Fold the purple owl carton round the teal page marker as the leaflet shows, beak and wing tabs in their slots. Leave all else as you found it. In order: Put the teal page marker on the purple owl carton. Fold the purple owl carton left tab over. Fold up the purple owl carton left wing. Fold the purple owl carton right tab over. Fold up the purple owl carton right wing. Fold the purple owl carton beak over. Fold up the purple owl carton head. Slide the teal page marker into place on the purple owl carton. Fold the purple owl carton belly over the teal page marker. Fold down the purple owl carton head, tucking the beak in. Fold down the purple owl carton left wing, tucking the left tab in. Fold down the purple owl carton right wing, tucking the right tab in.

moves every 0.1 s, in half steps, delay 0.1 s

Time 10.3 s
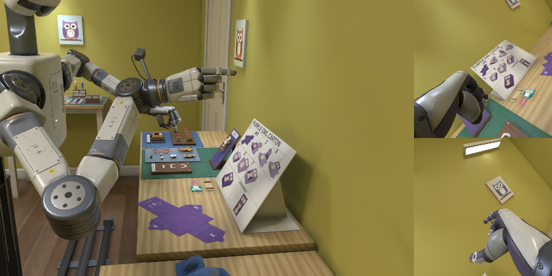C516 R509530477585504553550464422054t515500624i515594625m506543574r490540566l479539560e439583404 L469601613553582477425558532000t521456580i518452625m506456574r490460566l478461560e356539651

R518580560483494533500t500511486i500495492e527510540 L500512500
R505578566481492532500t500503494i500498493e528510544 L500512500
R496576570479492532500t500503493i500499497e528510548 L500514500
R490572575479490532500t500504499i501495497m500500499e529508552 L500516500
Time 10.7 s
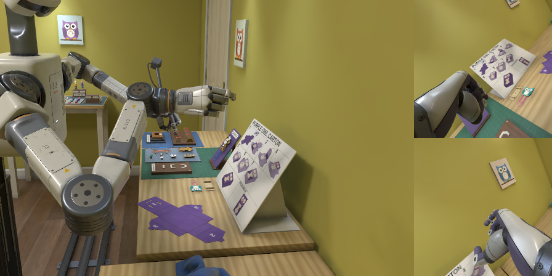C516 R513547488579528554561467428035t515512613i515582614m506543574r490540566l479539560e444585412 L469603613553582477425557533000t521456580i518452625m506456574r490460566l478461560e356541652

R489572579479488530500t500502496i500500499m500501500e528508556 L500516502
R489570581478486528500e526508556 L500518500
R489570581478486526500e524506559 L500518500
R489568581478486524500e522506559 L500520500
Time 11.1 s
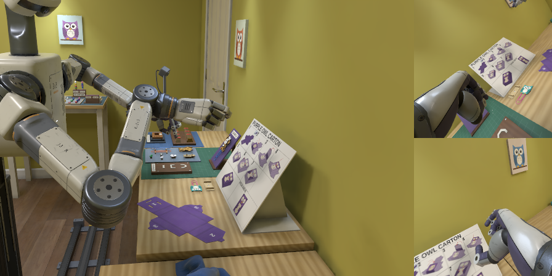C516 R510563504567552554573471438033t515514610i515580610m506544574r490540566l479539560e449587423 L469607613553582477425557533000t521456580i518452625m506456574r490460566l478461560e356544652

R489568581478484524500e521504561 L498522500
R490568583476482524500e519504564 L498524500
R490568585475482522500m500499500e517502564 L500524500
R490568585477482520500e515500564 L500522500
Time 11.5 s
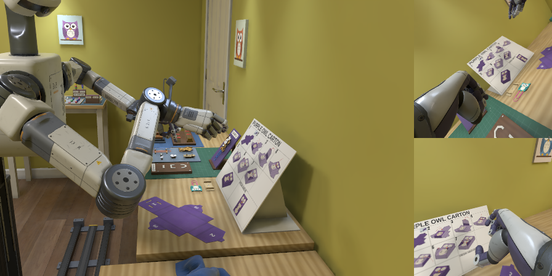C516 R507578521550571550584476451034t515513610i515580610m506544574r490540566l479539560e454588436 L469611613553582477425557533000t521456580i518452625m506456574r490460566l478461560e356548652

R488570585477480518500e511500565 L500522500
R490568583475480518500e509498565 L500522500
R490570583475480518500e508496570 L500520500
R492572583474478516500e506494570 L500520500
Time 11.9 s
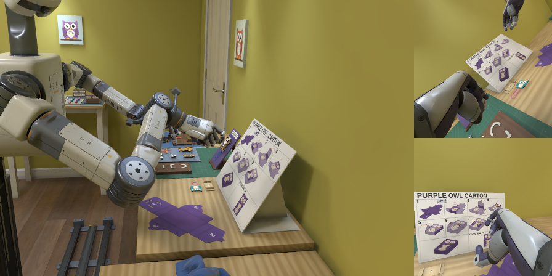C516 R505593538533585542592481467033t515513610i515580610m506543574r490540566l479539560e456588449 L469616613553582477425557533000t521456580i518452625m506456574r490460566l478461560e357552651

R491572581474476515500e502494571 L500518500
R493572578474476515500e500492573 L500518500
R491574577474478515500e497490576 L500516500
R488572573474478513500e494486574 L500514500
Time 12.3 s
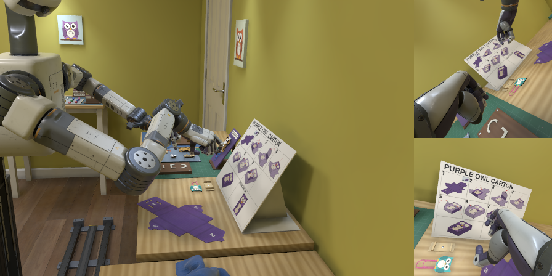C516 R502608554517594529598487485033t515513610i515580610m506543574r490540566l479539560e457587464 L469620613553582477425557533000t521456580i518452625m506456574r490460566l478461560e357555651

R481570570473476511500e502468571 L500512502
R471570566473474511500e507450568 L500512500e504504501
R463566557473476511500e505448566 L500512500
R467568542479482508500e490478559 L500510500
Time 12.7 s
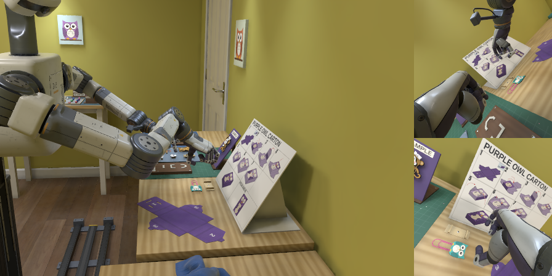C516 R498623569505599512600495504033t515513610i515580610m506543574r490540566l479539560e457581479 L469623613553582477425557533000t521456580i518452625m506456574r490460566l478461560e358557651

R473574531485486505500e480504548 L498510500
R485566517492492503500 L500506500
R493552505 L500506500
R500530500500500500500
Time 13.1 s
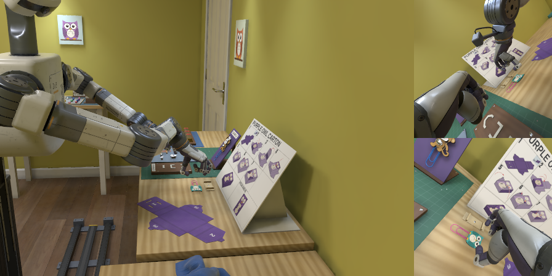C516 R493636575500600500599500514033t515513610i515580610m506543574r490540566l479539560e454579489 L469624613553582477425557533000t521456580i518452625m506456574r490460566l478461560e358558651

hold
L500500500
hold
hold
R500514498
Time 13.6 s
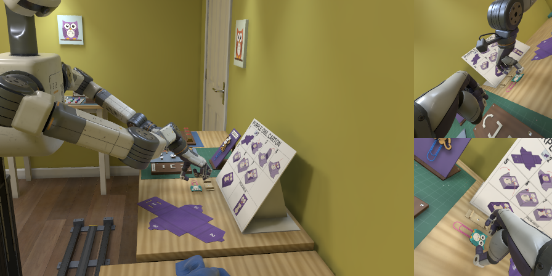C516 R492641575500600500599500514033t515513610i515580610m506543574r490540566l479539560e453581490 L469625613553582477425557533000t521456580i518452625m506456574r490460566l478461560e358558651

R500526498
R500534498
R500534498
R500532498500498500500
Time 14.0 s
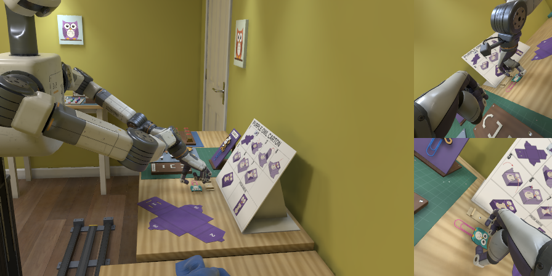C516 R492645575500600500599500514033t515513610i515580610m506543574r490540566l479539560e452583490 L469625613553582477425557533000t521456580i518452625m506456574r490460566l478461560e358558651

R500524500
R500512500
hold
hold
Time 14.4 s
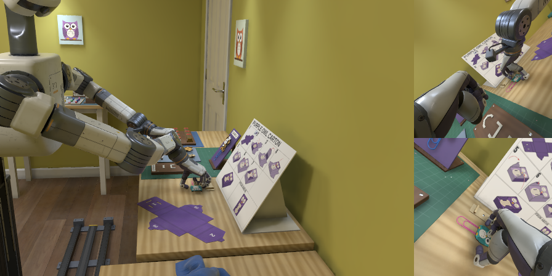C516 R492649575500600500599500515033t515514609i515581610m506543574r490540566l479539560e450584490 L468625613553582477425557533000t521456580i518452625m506456574r490460566l478461560e358558651

Ri500499501
hold
hold
L502502502
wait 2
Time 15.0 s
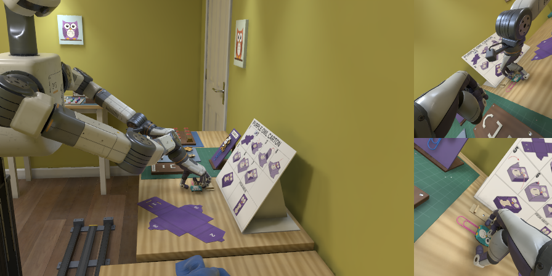C516 R492649575500600500599500515033t515514609i515580610m506543574r490540566l479539560e451584490 L469625613553582477425557533000t521456580i518452625m506456574r490460566l478461560e358558651

hold
Rt502511498i502489498
Rt500503500i500497500
Rt501504499i501496499m500500497r500501498l500501498
R500504500r500500497l501500497
R500502500m500500497r500500497
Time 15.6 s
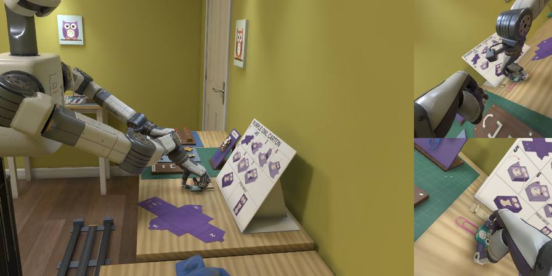C516 R492650575500600500599500515025t516519608i516575609m506543574r490540566l479539559e450585490 L469625613553582477425557533000t521456580i518452625m506456574r490460566l478461560e358558651

R500496500t500504498i500497498m500500497r500500497l500500497
R500482500t501505498i501496498m500500497r500500497 L502502488
R500464500m500500497r500501498 L506506466
R499456482500496500500i501496499r500501498l500501499e525480469 L509512444
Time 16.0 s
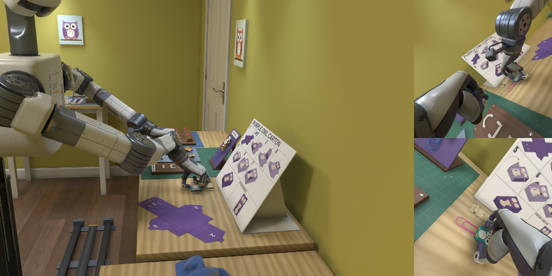C516 R492649575500600500599500515024t516520607i516574608m506543570r490540562l479539556e451584490 L469625613553582477425557533000t521456580i518452625m506456574r490460566l478461560e358559650

R499462447500486500500t500505499i500495499m500501498l500501498e539484429 L512516429
R496476416498476500500i500495498m500501498r500501498e542492389 L514518416
R494488395500470500500t500506498i501494498m500500497r500501498l501501498e537498368 L517518406
R493498386500466502500e525498358 L516518400
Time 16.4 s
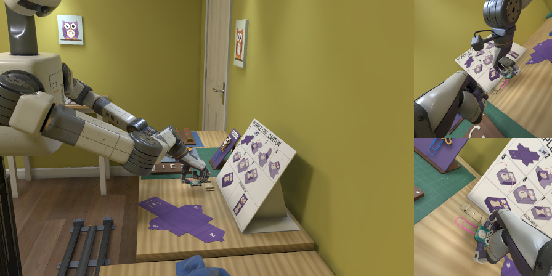C516 R492641566501600500597500524024t517520607i516574608m506544567r490541559l478540554e457581477 L471628599553582477425557533000t521456580i518452625m506456574r490460566l478461560e358573647

R492500384500466502500t500507498i501493498m500500497r500501498l500501498e514490358 L516520400
R492500384498466500500e505482361 L517522398
R491500386500466500500e496476367 L519520399
R493500386500466502500e486470370 L518520400
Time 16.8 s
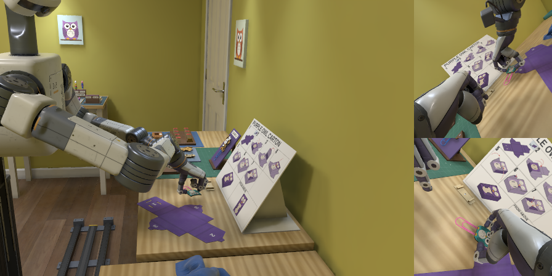C516 R490641542501600500589500546024t517520607i517574608m506544564r490542557l478541552e461580448 L474632578553582477425557533000t521456580i518452625m506456574r490460566l478461560e357598632

R492502384500466502500e477466374 L517520398
R494504392500468502500m500501499r499501499e471466389 L515518408
R494512402500472500500e470468406 L513516421
R497520432500480500500e476480439 L509514436
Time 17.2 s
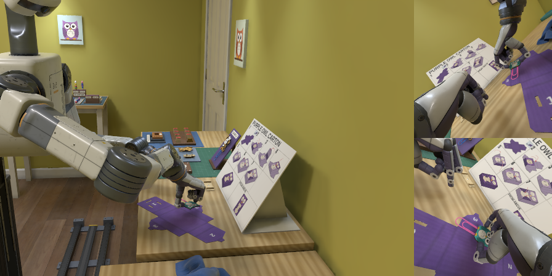C516 R488641519500600500575500566024t517520607i516574608m506544563r490543557l478541551e456573422 L478636558553582477425557533000t521456580i518452625m506456574r490460566l478461560e361615614

R499534468498490502500 L509512446
R501532492 L507508460
R500520500
L501502496
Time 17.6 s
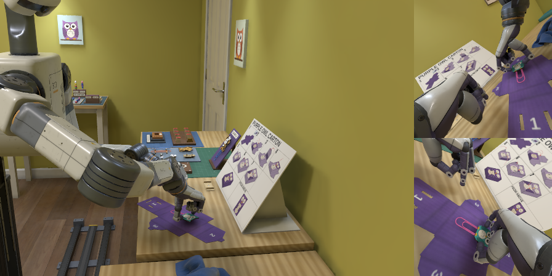C516 R488646509500600500569500573024t517520607i516574608m506545562r489543556l478542551e453572415 L480639547553582478425557533000t521456580i518452625m506456574r490460566l478461560e363621602

hold
hold
R505504495
R509510492502498500500
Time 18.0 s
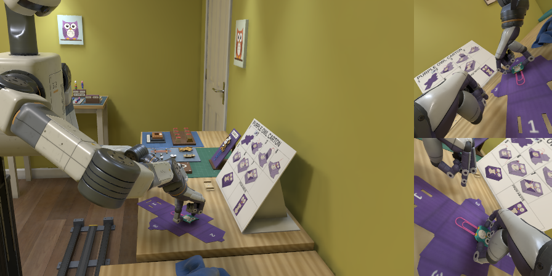C516 R488647509500600499569501572024t517520607i516574608m506545562r489543556l478542551e453572415 L480639546553582478425557533000t521456580i518452625m506456574r490460566l478461560e363621601

R507516491
R503516495
hold
R500506500
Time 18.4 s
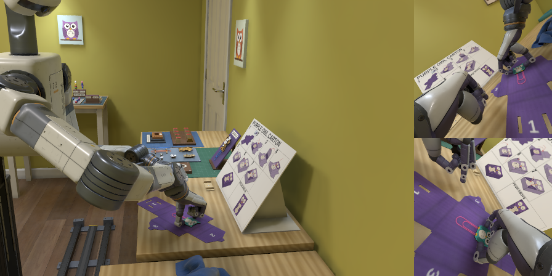C516 R489649508500600501568500573024t517520607i516574607m506545562r489543556l478542551e452573414 L480639546553582478425557533000t521456580i518452625m506456574r490460566l478461560e363621602

hold
hold
R502500500
hold
hold
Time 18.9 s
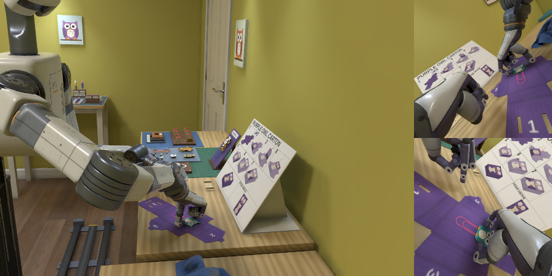C516 R489649508500600501568500573025t517520607i516574607m506545562r489543556l478542551e452573414 L480639546553582478425557533000t521456580i518452625m506456574r490460566l478461560e363621602

hold
Ri501494498
Rt500503499i501497499
Rt500499500i500501500
Rt500497500i500503500
Rt499495500i499505500
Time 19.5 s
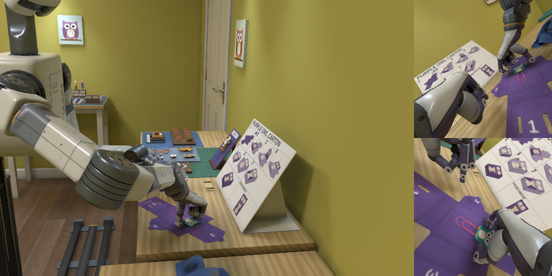C516 R489649508500600500568500573025t517520607i517574607m506545562r489543556l478542551e452573414 L480639546553582478425557533000t521456580i518452625m506456574r490460566l478461560e363621602

Ri499504500m500499502r500499501l500499501
Rm500499506r500500503l500499504
Rt500499500m500500507r500499504l500499503
Rm500500506l501498504
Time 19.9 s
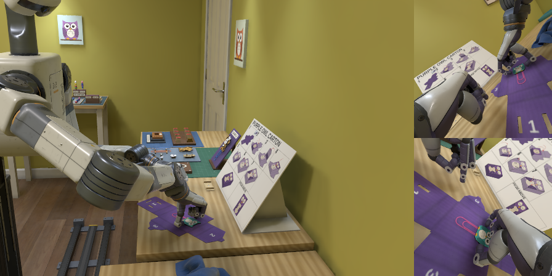C516 R489649508500600500568500573031t516515607i516578607m506544564r490543557l478541552e452573414 L480639546553582478425557533000t521456580i518452625m506456574r490460566l478461560e363621602

R498494500m500500506r501497504l501499504 L504502497
R498484500m500499505r501498504l501499504 L510506490
R502476514r500499504l501500503 L516508485
R507474531498500500500r500500502 L519508481
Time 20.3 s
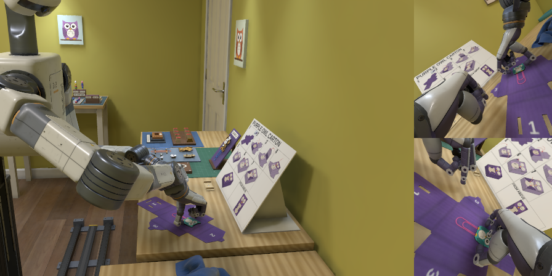C516 R489648508500600500568500573031t516515607i516578607m506544573r490540563l478539558e452572414 L481640545553582478425557533000t521456580i518452625m506456574r490460566l478461560e364621601

R515480562494500503500r500500502 L521510482500498498500
R521488588493500505500 L521510482
R523494602493500507500e542498604 L518510485
R522496596495500507500e533498600 L516508485
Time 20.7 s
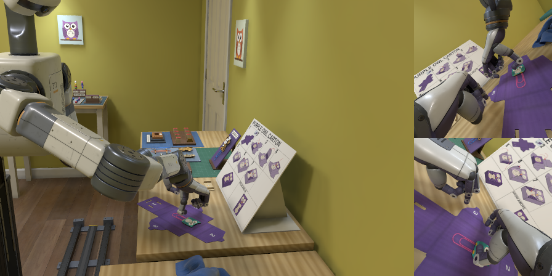C516 R492644519498600497568503573031t516515607i516578607m506543574r490540565l479539559e458572425 L485641541554581478425558532000t521456580i518452625m506456574r490460566l478461560e368623596

R516506570494500503500e522498580 L510508488
R507516541e508508549 L507506491
R503516518500500500500 L503504495
hold
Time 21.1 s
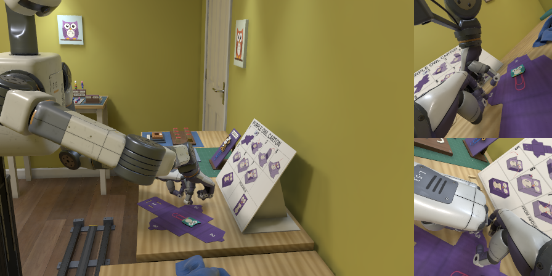C516 R495645534495600494568508573031t516515607i516578607m506543574r490540566l479539559e463572441 L487643539554581478425558532000t521456580i518452625m506456574r490460566l478461560e370624593

hold
R500500500500500500500
hold
hold
hold
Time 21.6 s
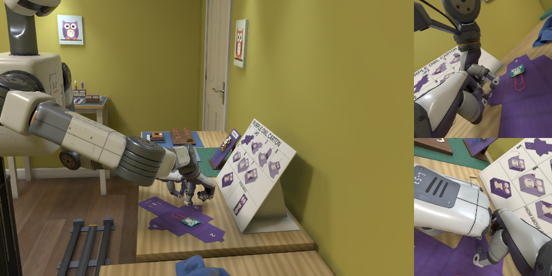C516 R495646535494600494568508573031t516515607i516578607m506543574r490540566l479539559e463573442 L488643539554581478425558532000t521456580i518452625m506456574r490460566l478461560e370624593

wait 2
R502512500t501505499i501495500 L500506498498500498500
R504522501 L500514498
R503522504 L498520498
R503514504t500504500i500496500 L496520501
R502508502 L494518501
